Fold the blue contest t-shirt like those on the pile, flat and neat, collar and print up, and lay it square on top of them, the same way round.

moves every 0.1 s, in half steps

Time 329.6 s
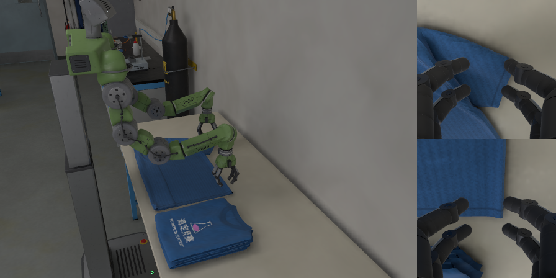C527 R518730586500600500594500535039t518472647i518527646m482527646r482473646e444679570 L496729703500600500599500489039t518527647i518472647m482472647r482528647e424672675

R497542497 L517550475499532498500
R498540496 L516550477500530500500
R499536498 L509542485502520499500
R498532501 L500532496
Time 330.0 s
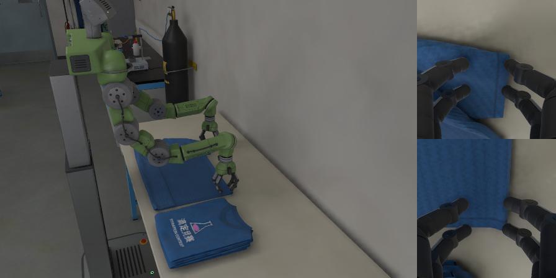C527 R518739585499600500594501535039t518472647i518527646m482527646r482473646e443682569 L499739699499600500596501471039t518527647i518472647m482472647r482528647e427672674

R496518502 L496518500499500498500
R496504500
hold
L497498499
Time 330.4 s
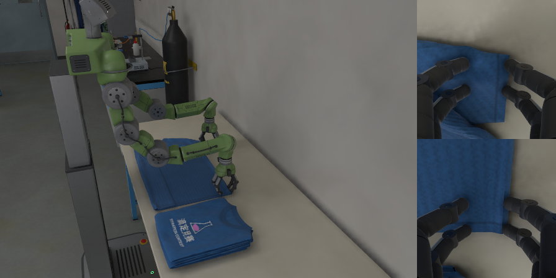C527 R518741585500600500594500535039t518472647i518527646m482527646r482473646e442682569 L499741700500600500596500471039t518527647i518472647m482472647r482528647e426673674

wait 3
R498496501 L496498500
hold
L497498499
hold
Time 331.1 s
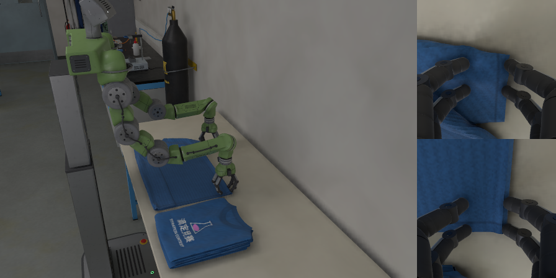C527 R518741585500600500594500535039t518472647i518527646m482527646r482473646e442682569 L499741699500600500596500471039t518527647i518472647m482472647r482528647e426673673

hold
R499506498 L497506499
R497510499 L497510499
R498508501 L497508499
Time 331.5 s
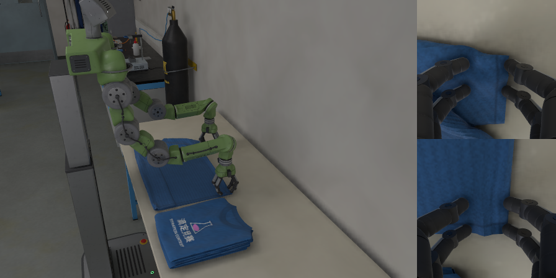C527 R518742585500600500594500535039t518473647i518527646m482527646r482473646e442682569 L499742699500600500596500471039t518527647i518472646m482472647r482528647e426673674

hold
hold
hold
R496504500t500503500i500497500m500497500r500503500 Lt500497499i500502500m500503499r500497499
R493504499t500509498i500487497m500487497r500513497 L496506500t500492498i500510498m500511497r500489497
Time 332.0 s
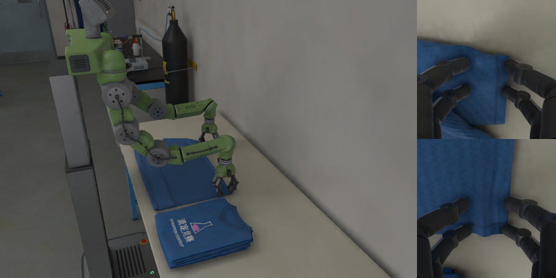C527 R518742585500600500594500535036t518474647i518526646m482526646r482474646e442682570 L499742699500600500596500471037t518526646i518473646m482474646r482526646e427672674

R492504497t500519494i500474491m500474491r500526491 Lt500484495i500522494m500523493r500477493
Rt500527488i500463482m500463482r500537482 L496506500t500476491i500533487m500533486r500467486
R495502498t500522491i500471486m500471486r500529486 Lt500476489i500533484m500532484r500468484
R492500497t500511497i500487496m500485494r500516494 L496498502t500485495i500519492m500519492r500481492
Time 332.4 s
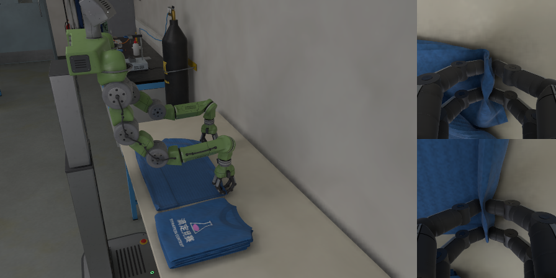C527 R517743585500600500594500535000t518490642i518506640m482508641r482492641e441683569 L499743700500600500596500471002t518510642i518492640m482492641r482508641e426673673

R492498497t500506499i500493499m500491498r500510498 Lt500491498i500511497m500512496r500488496
R492498497t500505500i500495500m500493499r500508499 Lt500494499i500508498m500509498r500491498
R493500499t500504499i500497500m500495499r500505499 L496500500t500495499i500507498m500508498r500492498
R493502499t500504499m500494499 Li500507498m500507498
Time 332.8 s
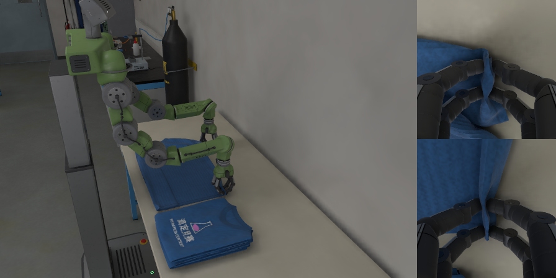C527 R516742584500600500594500535001t518490644i518507642m482509643r482492643e440683569 L498743700500600500596500471004t518511644i518491642m482491643r482509643e426673673

R493502499t500504499i500497500m500495499r500505499 L496500500r500492498
R493500499i500495499m500494498r500506498 Lt500492497i500509497m500510496r500490496
R492502497t500510496i500488495m500486494r500513494 L494502501t500487494i500516493m500517492r500483492
R492502497t500513494i500483491m500482491r500518491 Lt500484493i500520490m500522489r500479489
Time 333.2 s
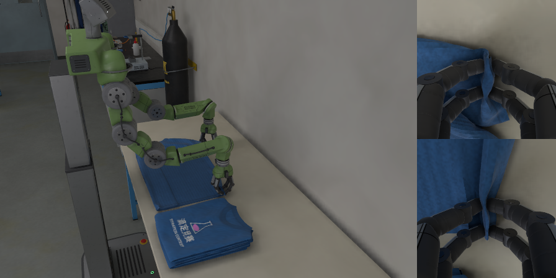C527 R515742584500600500594500535001t518490644i518507643m482508643r482492644e439684569 L498743700500600500596500471003t518511644i518492643m482491643r482508644e425674673

R493502499t500517491i500477487m500476487r500524487 Lt500477488i500529483m500530482r500470482
R493502499i500477488 L496502500m500530481r500470481
Rt500516492i500478488m500477488r500523488 Lm500530482r500470482
Rr500522488 Lt500479489i500528484m500529483r500472483
Rt500520490i500474485m500473485r500526485 Lt500477487i500531482m500531481r500469481
Rt500524486i500468479m500467478r500533478 Lt500475485i500533479m500533478r500467478
Rt500525485i500467478m500466477r500534477 Li500533478m500534477r500466477
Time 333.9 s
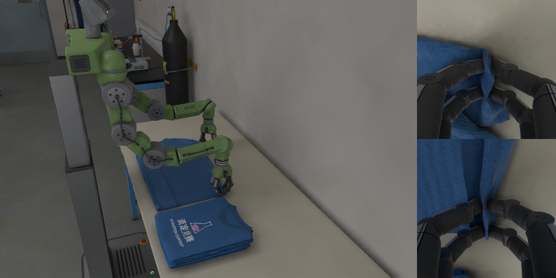C527 R514742584500600500594500535000t518491644i518507643m482508644r482493644e438684568 L498742700500600500596500471002t518509644i518492643m482492643r482508643e425674673

Ri500466477m500465477
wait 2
Rt500525485 L496500502
R497496499501500497500 L496488500499496498500
R496490500 L496478500498494496500
R496488500502500495500m500465476r500534476 L495472498498492495500
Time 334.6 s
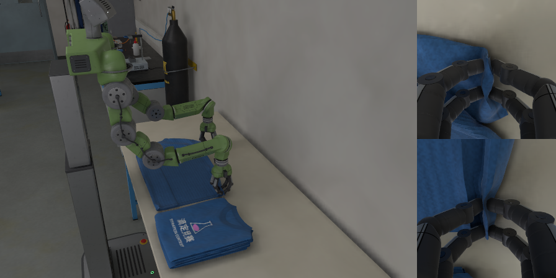C527 R514741584501600501594498535000t518491644i518507643m482508644r482493644e437684568 L497740700502600499597498474001t518509644i518492643m482492643r482508643e424675673

R495488498502500495500 L492470497499492494500
R495488498502500495500 L488470497499490494500
R495490498504500494500 L485470496498490495500
R495490498503500492500 L482468495498490495500
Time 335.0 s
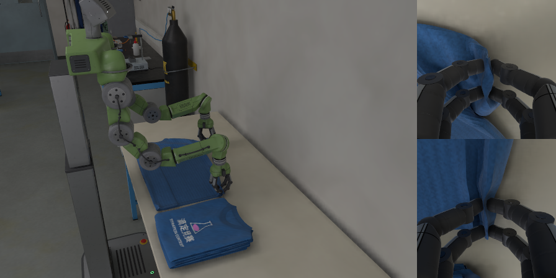C527 R513739584506600503594493534000t518491644i518507643m482508644r482493644e434685567 L495733699507600499598493481001t518509644i518492643m482492643r482508643e419677672

R492488497501500493500 L480468494499490494500
R489488496503500492500 L477470493499488492500
R487488495503500492500 L474470490499486492500
R487488495503500492500 L469468490499486492500
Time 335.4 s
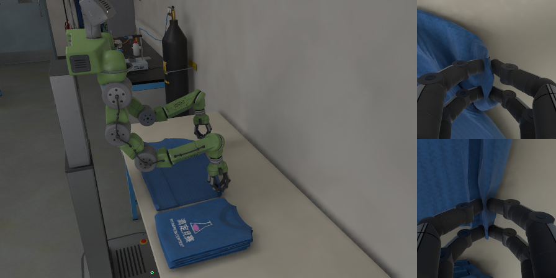C527 R511737583512599504593487534000t518492644i518507643m482508644r482493644e429686566 L490726697513599499599487491001t518509644i518492643m482492643r482508643e412680670

R487490495504500489500 L465468490500486489500
R487490495504500489500 L464468488500484489500
R487488495504500489500 L464468488500482489500i500533478
R487488495503500488500 L463466486500482489500
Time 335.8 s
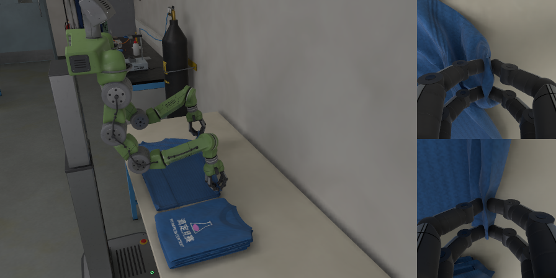C527 R509734582520598507592479534000t518492644i518507644m482508644r482493644e423688565 L482719695522598501597478503001t518509644i518492643m482492643r482508643e403684667

R484488494505500487500 L461464487500482489500
R484486494505500487500 L458462486501480487500
R484486494505500487500 L456462485502478486500
R481488493505500487500 L452462482502478486500
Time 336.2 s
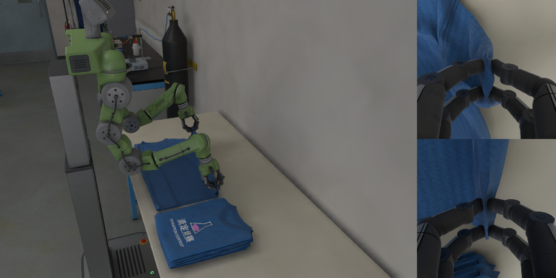C527 R506731581530595511589468533000t518492644i518507644m482508644r482493644e414689563 L474711692532595507593468518001t518509644i518492643m482492643r482508643e392687662

R479488492505500487500 L448464482502478486500
R479490492507500486500 L442472478503478488500
R479494492507500486500 L437482476503478488500
R477498493502500490500 L437496476503478492500
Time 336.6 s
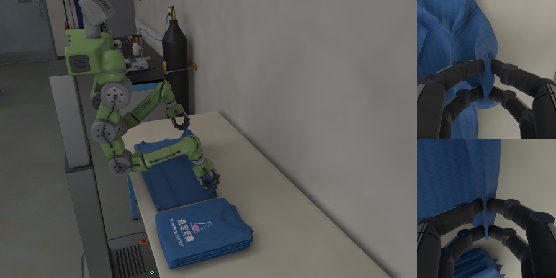C527 R502730579539591515585459531000t518492644i518507644m482508644r482493644e404689562 L461705688540591515585458532001t518509644i518492643m482492643r482508643e377689656

R477502493 L437508478501478497500
R481506493 L443520480500478500500
R483508492 L448530482499478503500
R484508494 L453534484499478503500
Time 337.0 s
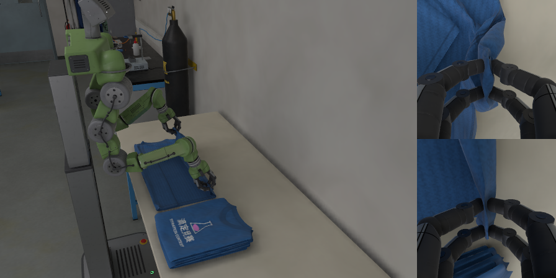C527 R498731578540591514585458532000t518492644i518507644m482508644r482493644e398689561 L449710684536591521578458546001t518509644i518492643m482492643r482508643e362689651

R485510496 L458536484500478500500
R487508495 L460534485500480500500
R487508495 L463532486500480500500
R489508496 L466530487500480500500
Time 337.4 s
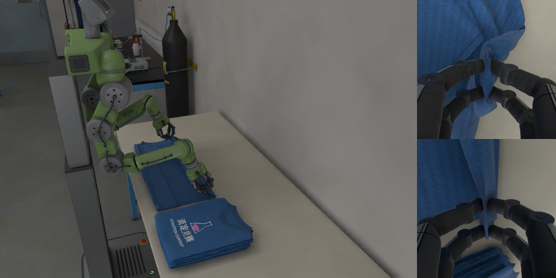C527 R495733577540591514585458532000t518492644i518507644m482508644r482493644e395688561 L440718681533591527570458557001t518509644i518492643m482492643r482508643e350687650

R489508496 L466528487500482500500
R489506496 L468526488500484500500
R489506496 L469526490498484501500
R490508498 L472526491498486501500
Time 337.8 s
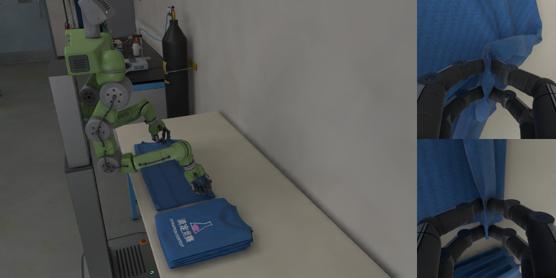C527 R493735576540591514585458532000t518492644i518508644m482508644r482493644e392688561 L433724678529591530563458566001t518509644i518492643m482492643r482508643e342685651

R492508497 L474528490500486500500
R494506496 L479526492500488500500
R494506496 L481526493500488500500
R495508498 L484526494500490500500
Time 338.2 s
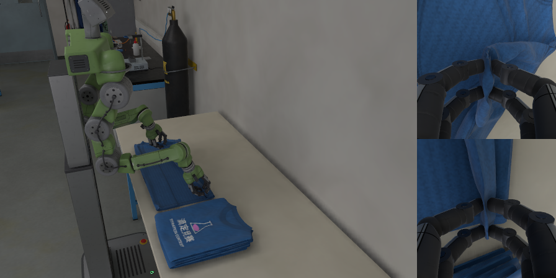C527 R492736575540591514585458532000t518492644i518507644m482508644r482493644e391688561 L429730677526591533556458571001t518509644i518492643m482492643r482508643e337684654

R496508500 L487526495500490500500
R497506499 L492524497500490500500
R497506499 L495522498500492500500
R498506501 L495522498500492500500
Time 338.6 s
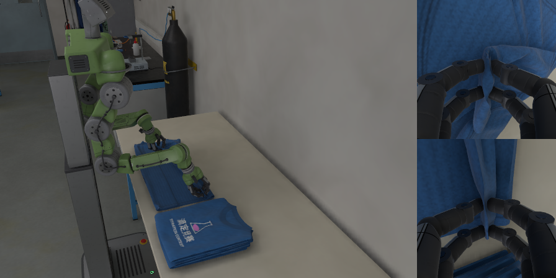C527 R491738575540591514585458532000t518492644i518507644m482508644r482493644e390688561 L427735676524591535551458575001t518509644i518492643m482492643r482508643e335683656

R500506500 L497520499499492498500
L499512498
hold
L500500500
hold
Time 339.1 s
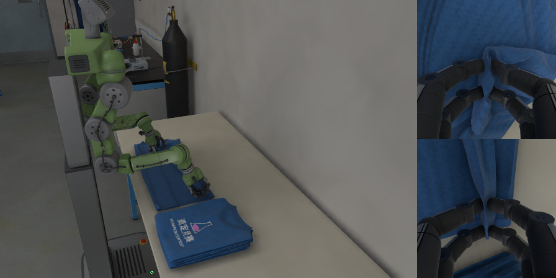C527 R491739575540591514585458532000t518492644i518507644m482508644r482493644e390688561 L427737676523591535549458576001t518509644i518492643m482492643r482508643e335683656

hold
L497500499
R498500501t500519490i500473484m500473484r500527484 Lt501481489i500526485m500527484r500473484
R496498500t500502498i500494497m500494497r500506497 L496498495t501498498i500505498m500505497r500495497
R492498497t500494502i500506502m500506502r500494502 L495498494t501506502i500493503m500494503r500507503
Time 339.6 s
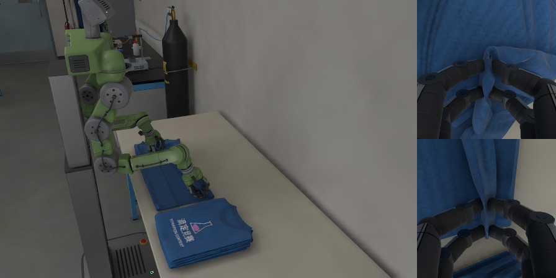C527 R491738575540591514585458532001t518490645i518507644m482508644r482492644e389688561 L426737676523591535549458576003t518511645i518492643m482492644r482508644e335683657

R491496495501500502500t500486502i500515503m500515503r500485503 L494496492499500503500t500513502i500484504m500485503r500515503
R491494495500500504500t500491502i500512503m500511503r500489503 L492494493497500503500t500509502i500487503m500488503r500512503
R492494497498500505500t500491501i500512502m500512502r500488502 L495494494496500502500t500509501i500488502m500488502r500512502
R492492497t500498500i500504500m500503500r500496500 L497492493495500502500t500502500i500497500m500496500r500503500
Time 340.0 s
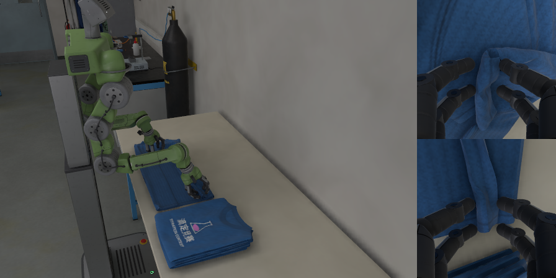C527 R489737575537592514586460532026t518479647i518521647m482521647r482479647e389688561 L425736674522592533550460577029t518523647i518477647m482478647r482522647e334683658

R492486497498500505500t500494500i500507500m500507500r500493500 L496486491494500505500t500506500i500494500m500493500r500506500
R492482497497500508500t500498500i500502500m500502500r500498500 L495480494494500505500t500502500i500498500m500498500r500502500
R493474499496500511500t500493500i500507500m500507500r500494500 L496474495492500506500t500507500i500493500m500493500r500507500
R493470499495500513500t500490500i500510500m500510500r500490500 L498468496488500508500t500502500i500498500m500498500r500503500
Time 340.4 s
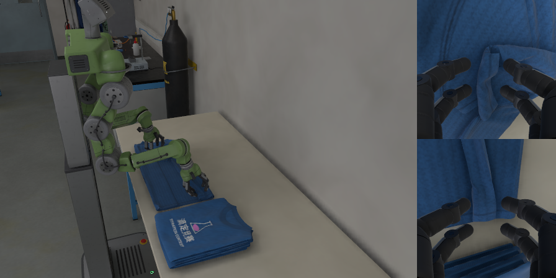C527 R487732574531594511588467533037t518473647i518526647m482527647r482474647e391687561 L424731672518594528552467579039t518528647i518473647m482473647r482527647e336683656

R497470503495500513500 L503454507486502508500t500507500i500493500m500493500r500507500
R499474507495500513500t500499500i500501500m500501500r500499500 L507448521486508508500t500507500i500492500m500492500r500508500
R500476509497500512500t500498500i500503500m500503500r500497500 L515458544489516509500i500493500m500493500
R500478509496500511500 L523470566492524510500
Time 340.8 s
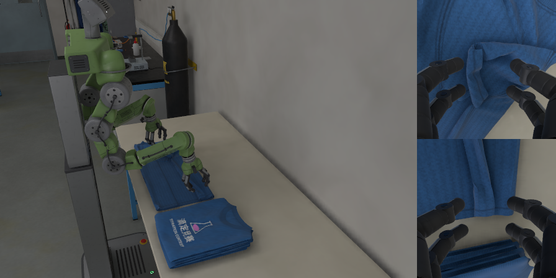C527 R486727575522597508591476534049t518467647i518533647m482533647r482468647e398687561 L426722679513598517560478577053t518535647i518466647m482465647r482534647e346685648

R498478510496500511500 L526476578493526510500
R498476510496500511500 L527478580495528509500
R498476510495500513500 L525478581495528509500
R498476510495500513500t500499500 L524476577495528509500
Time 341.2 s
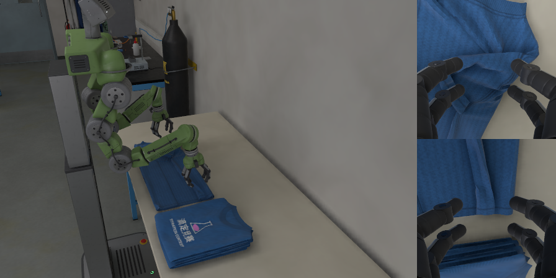C527 R486722577514599505593485534053t518465647i518535647m482535647r482466647e404685562 L432717696509599509576487564055t518535647i518465647m482465647r482535647e366686649

R498476510496500511500 L524476577495528509500
R498476510496500511500 L526476576495526509500
R497476508496500511500 L526476576495526509500
R497476508496500511500i500501500m500501500r500499500 L524476577495528509500
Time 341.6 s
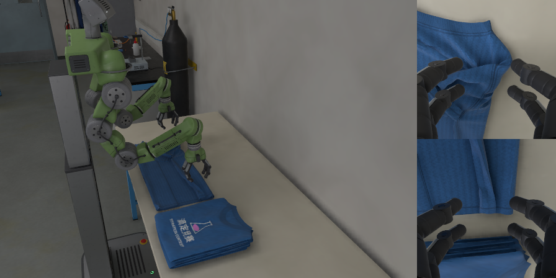C527 R485717579506600502594494534054t518465647i518535647m482535647r482465647e410682563 L438712713504600503588495548055t518535647i518465647m482465647r482535647e382680661

R497476508496500511500 L523476575494528507500
R497476508496500511500 L522478569496524506500
R496486506 L513486543500516504500
Re503484501 L501494513501506502500e501462502
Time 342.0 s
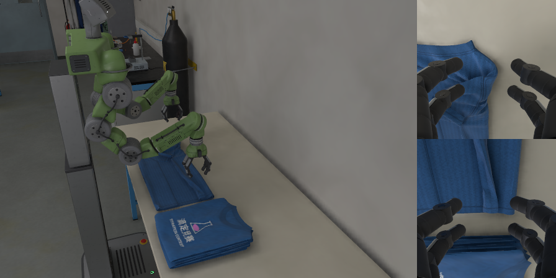C527 R485713581500600499594500535054t518465647i518535647m482535647r482465647e414677564 L442708725499600500594501534055t518535647i518465647m482465647r482535647e392672673

R498498496
hold
hold
hold
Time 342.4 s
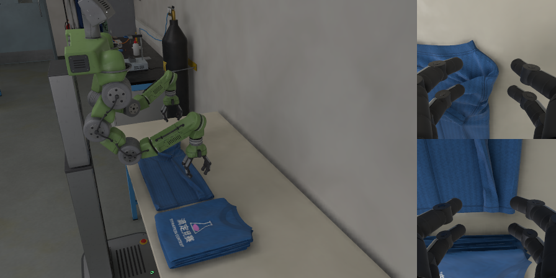C527 R485713581500600500594500534054t518465647i518535647m482535647r482465647e414676564 L442708725500600500594500535055t518535647i518465647m482465647r482535647e391668672

hold
L500500500
R498500501 L500500500
hold
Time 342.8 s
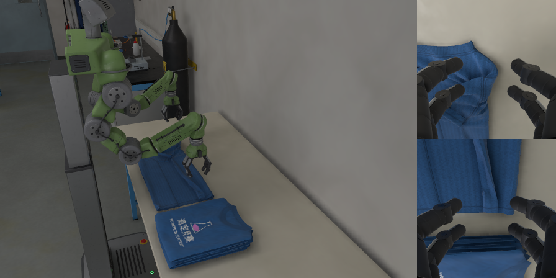C527 R485713581500600500594500535054t518465647i518535647m482535647r482465647e414676564 L442709725500600500594500535055t518535647i518465647m482465647r482535647e391668672

L499498498
hold
hold
R499502498t500501500i500499500m500499500r500501500 L498502496t500499500i500501500m500501500r500499500
R501506497t500503500i500497500m500497500r500503500 L499506494t500497500i500503500m500503500r500497500
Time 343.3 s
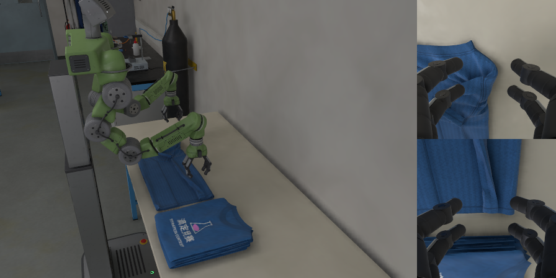C527 R485714581500600500594500535054t518465647i518535647m482535647r482465647e414676564 L442709725500600500594500535054t518535647i518465647m482465647r482535647e391669672

R503512497t500505499i500493499m500492499r500508499 L500514491t500495499i500508499m500508499r500492499
R503518497t500502500i500498500m500498500r500502500 L501524488t500498500i500502500m500502500r500498500
R505524498t500501500i500498500m500498500r500502500 L502530484t500498500i500502500m500502500r500498500
R507528497t500509498i500488497m500487497r500513497 L503534481t500490498i500512497m500512497r500488497
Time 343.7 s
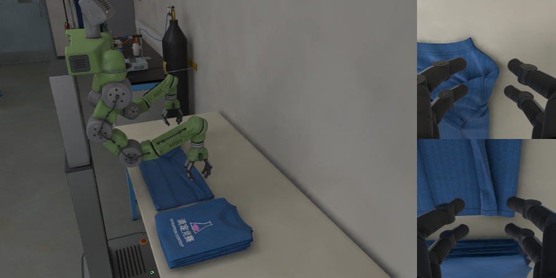C527 R486718581500600500594500534047t518468646i518531646m482531647r482469647e415679564 L443715722500600500594500535046t518531647i518469647m482469646r482531647e390672670

R507532497t500502500i500498500m500498500r500502500 L502540479t500498500i500502500m500502500r500498500
R507534497t500506500i500496500m500496500r500504500 L501544478t500496500i500504500m500504500r500496500
R509536496i500498501m500498501r500502501 L501544478t500497501i500502501m500502501r500498501
R508536494t500506501i500494501m500493501r500507501 L504544479t500493501i500506501m500506501r500494501
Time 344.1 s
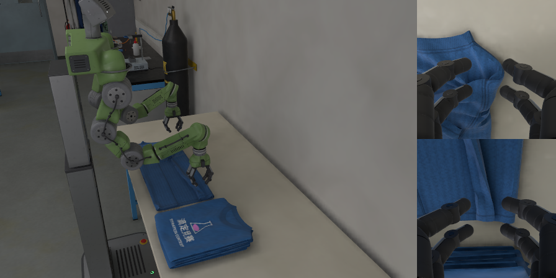C527 R489726580500600500594500534033t518476646i518525646m482524646r482476646e416683564 L444725717499600500594501535033t518524646i518476646m482476646r482524646e388677667

R506532495t500506500i500491500m500496500r500504500 L504542479t500494501i500504501r500496501
R507530497t500506500i500495500m500495500r500505500 L502538479t500495500i500504500m500504500r500496500
R505526498t500505500i500495500m500495500r500505500 L501532482t500494500i500505500m500505500r500494500
R504520498t500504500i500496500m500495500r500505500 L501524487t500494500i500506500m500505500
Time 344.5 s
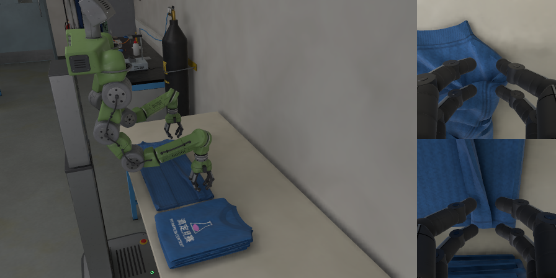C527 R490733579500600500594500534019t518482646i518518646m482518647r482482647e416685564 L445733714499600500594500535020t518517647i518481647m482481647r482519647e386680665

R501514497t500504500i500496500m500495500r500505500 L500516491t500495500i500505500m500505500r500495500
R501508497t500502499i500497499m500496499r500504499 L499512494t500496498i500505498m500505498r500495498
R499510498t500510496i500485494m500484494r500516494 L498514496t500491496i500512495m500512495r500487495
R499516498t500502500i500497500m500497499r500503499 L497518499t500500501i500502500m500502500r500498500
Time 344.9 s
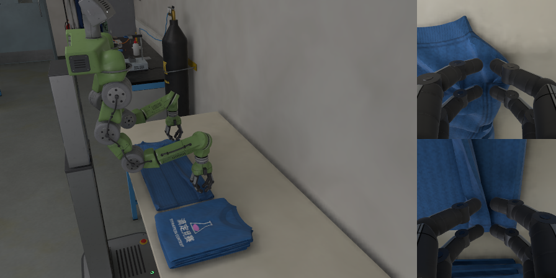C527 R491736579500600500594500534003t518489644i518509644m482508644r482492644e416686564 L445736712500600500594500535003t518509644i518490644m482490644r482509644e386682664

R497518499t500507497i500489496m500489495r500511495 L498520501t500499500i500502500m500502500r500498500
R498518501t500496502i500506503m500506503r500494503 L499520498t500496498i500506498m500506498r500494498
R498516501t500497502 L499516498t500502501i500497502m500497502r500503502
R499512498 L497514499i500496502m500496502r500504502
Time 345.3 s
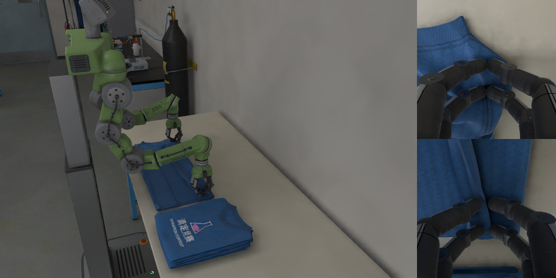C527 R491740579500600500594500534008t518487646i518511646m482511646r482489646e416687564 L445740712499600500594501535003t518510645i518491645m482491645r482509645e385683664

R499510498 L497512499t500505502
R497510499 L498510501
R497506499 Lr500503501
Rr500498500 L495506504
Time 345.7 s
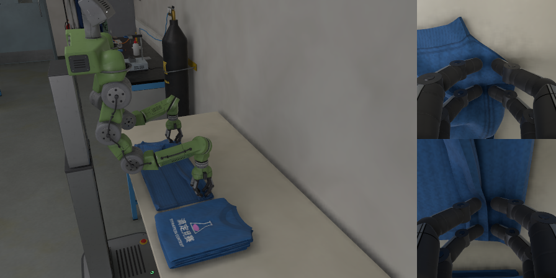C527 R491741579500600500594500534010t518487646i518513646m482513647r482488646e416687564 L445742713500600500594500535009t518513646i518487646m482487646r482510645e385683664

L493504510r500505502
Rr500497501 L491504513
L490504518m500498501r500506502
L489504518r500506503
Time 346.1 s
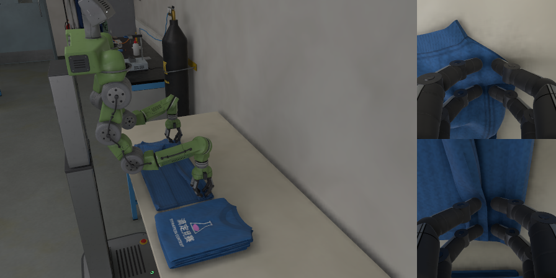C527 R491741579500600500594500534010t518487646i518513646m482513647r482488646e416687564 L443742716500600500594500535009t518513646i518487646m482487646r482511645e386683665

Rm500501500r500497501 L489504520r500507503
L489504520
Rt501499501r500497502 L488506517
L489504514r500507503
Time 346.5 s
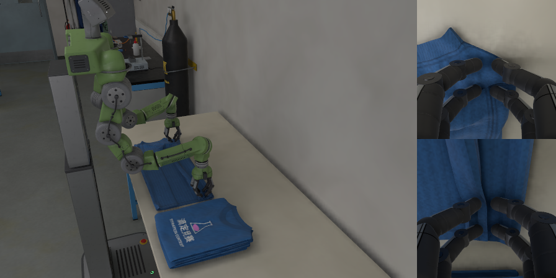C527 R491741579500600500594500534010t519487647i518513646m482513646r482487646e416687564 L442742720500600500594500535010t518513646i518487646m482486647r482513646e386683666

Rr500496501 L492504510
Rr500496501e500482500 L495506509m500500499
Rt500498500e500482500 Lm500501500
Re500486500
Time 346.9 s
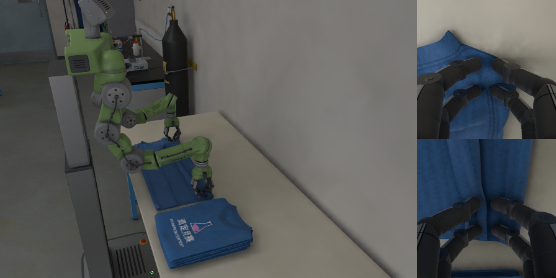C527 R491741579500600500594500534010t519487647i518513646m482513646r482487646e416687564 L441742721500600500594500535010t518513646i518487647m482487646r482513646e387683667

Re500490500 Le500504500
hold
hold
Rt499499500
hold
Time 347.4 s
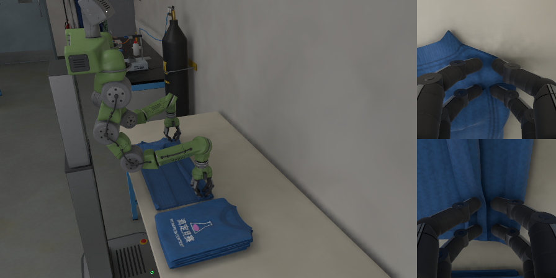C527 R491741579500600500594500534010t519487646i518513646m482513646r482487646e416685564 L441742721500600500594500534010t518513646i518487647m482487647r482513646e387683667

Rt499499501r500497502e500512500 Lr500507503
Re503520501 Le499498498
Re504522500
Re504518500 Lm500499500
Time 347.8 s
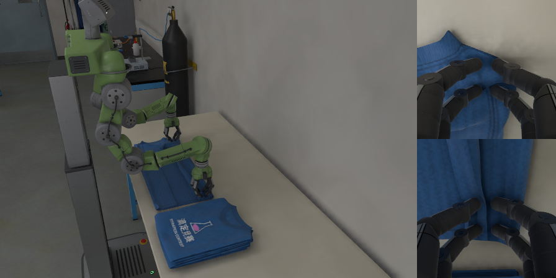C527 R491741579500600500594500535010t518487647i518513646m482513646r482487647e416688564 L441742721500600500594500534010t518513646i518487647m482487647r482513646e387683667

hold
R497502499r500497501
R497496499
R493494499
R487498495
